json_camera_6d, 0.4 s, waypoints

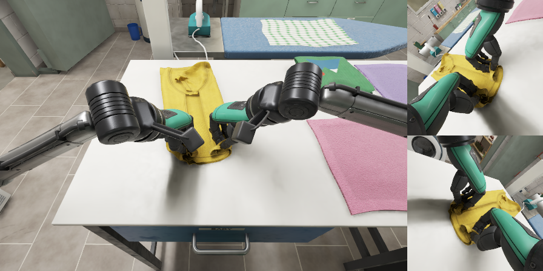R 46 21 459, -3 67 74, -71 -53 46, 0, tips 15 44 121, 16 59 125, 3 57 124, -13 54 122, -28 55 110. L -48 32 448, 4 66 75, -42 69 -59, 0, tips 17 -48 121, 23 -60 126, 4 -55 125, -13 -50 122, -28 -52 109. Base. Head 0 42. Camera 1282, 0 -65 -76
{"right": {"position": [0.046, 0.021, 0.459], "rotation": [-0.701, 0.513, -0.496, -0.713, -0.533, 0.456], "gripper": 0.000, "thumb": [0.015, 0.044, 0.121], "index": [0.016, 0.059, 0.125], "middle": [0.003, 0.057, 0.124], "ring": [-0.013, 0.054, 0.122], "little": [-0.028, 0.055, 0.110]}, "left": {"position": [-0.048, 0.032, 0.448], "rotation": [0.906, 0.292, -0.307, -0.422, 0.692, -0.586], "gripper": 0.000, "thumb": [0.017, -0.048, 0.121], "index": [0.023, -0.060, 0.126], "middle": [0.004, -0.055, 0.125], "ring": [-0.013, -0.050, 0.122], "little": [-0.028, -0.052, 0.109]}, "base": [0.000, 0.000, 0.000], "head": [-0.002, 0.734]}

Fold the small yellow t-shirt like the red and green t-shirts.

{"right": {"position": [0.049, 0.017, 0.441], "rotation": [-0.724, 0.494, -0.482, -0.689, -0.530, 0.493], "gripper": 0.000, "thumb": [0.020, 0.072, 0.105], "index": [0.020, 0.038, 0.116], "middle": [0.004, 0.048, 0.120], "ring": [-0.013, 0.054, 0.122], "little": [-0.028, 0.054, 0.110]}, "left": {"position": [-0.049, 0.026, 0.432], "rotation": [0.888, 0.321, -0.330, -0.459, 0.654, -0.601], "gripper": 0.000, "thumb": [0.020, -0.075, 0.105], "index": [0.019, -0.035, 0.115], "middle": [0.005, -0.046, 0.120], "ring": [-0.013, -0.050, 0.122], "little": [-0.028, -0.052, 0.109]}, "base": [0.000, 0.000, 0.000], "head": [-0.003, 0.734]}
